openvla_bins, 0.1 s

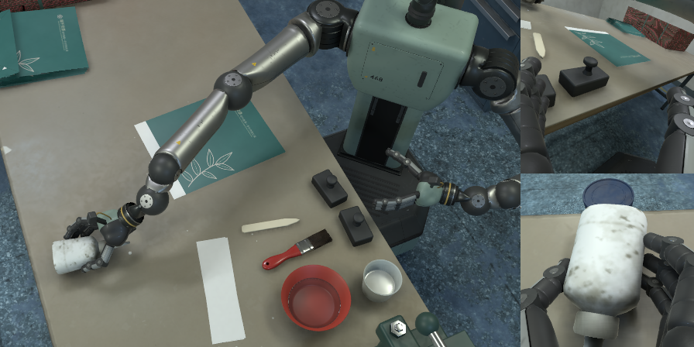R -438 192 1502, -79 56 24, -42 -79 45, 70, tips 0 -44 145, 23 44 147, 0 44 147, -23 34 147. L 327 14 1604, -95 -24 19, 29 -91 30, 126, tips 0 76 145, 23 -74 147, 0 -74 147, -23 -74 147. Camera 1425, 5 -55 -83

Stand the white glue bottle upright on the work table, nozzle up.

130 124 127 128 128 128 112 128 128 128 128 128 128 128 128 128 128 128 128 128 128 128 128 128 128 255 128 128 128 128 128 128 128 128 128 128 128 128
